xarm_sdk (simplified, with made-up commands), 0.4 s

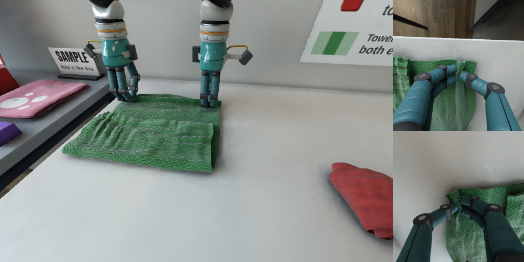R 567 -37 836, -1 0 -100, -99 17 1, 0, tips 0 -8 142, 12 8 144, -12 9 144. L 597 184 836, 0 1 -100, 98 -18 0, 1, tips 0 9 142, 12 -9 144, -12 -9 144. Base. Head 0 40. Camera 192 0 1049, 77 0 -64, 0 -100 0
right.set_servo_cartesian([566.8, -37.0, 836.4, 179.6, 0.2, -99.5])
right.set_gripper_position(0)
right.move_thumb(0.0, -8.0, 141.9)
right.move_index(11.5, 8.3, 143.8)
right.move_middle(-11.5, 9.4, 144.3)
left.set_servo_cartesian([597.0, 183.8, 836.4, -180.0, -0.5, 79.7])
left.set_gripper_position(4)
left.move_thumb(0.0, 8.8, 141.5)
left.move_index(11.5, -8.9, 144.1)
left.move_middle(-11.5, -9.0, 144.3)
base.move(0.0, 0.0, 0.0)
head.move(-0.1, 40.1)

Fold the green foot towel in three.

right.set_servo_cartesian([565.5, -36.9, 840.7, 180.0, 0.2, -99.5])
right.move_thumb(0.0, 8.0, 133.9)
right.move_index(11.5, -4.7, 138.8)
right.move_middle(-11.5, -4.7, 138.2)
left.set_servo_cartesian([595.1, 184.8, 839.6, -180.0, -0.5, 79.7])
left.set_gripper_position(0)
left.move_thumb(0.0, -5.6, 134.1)
left.move_index(11.5, 3.7, 138.7)
left.move_middle(-11.5, 3.4, 138.8)
base.move(-0.1, 0.2, 0.0)
